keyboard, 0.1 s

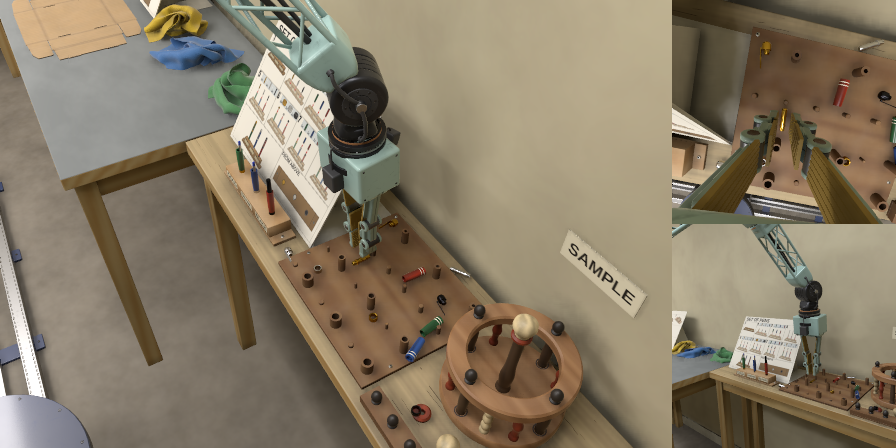R 47 809 764, 6 100 5, 56 0 -83, 18. Camera 869, 0 71 71, 100 0 0

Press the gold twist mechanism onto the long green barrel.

> d2 j1
